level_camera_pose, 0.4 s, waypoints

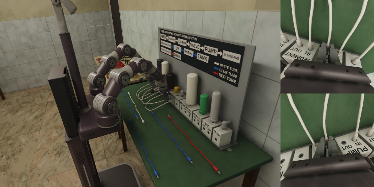R 153 701 1238, 21 94 26, -33 -18 93, 13. L 69 701 1474, 34 94 -7, -33 19 92, 13. Base. Camera 759, -4 46 89, 100 9 0
R538675559521594526467482593013 L517675619534594493467519592013 B500500500

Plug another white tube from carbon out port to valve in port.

R542675561522594526467482593000 L521675620534594493467519592000
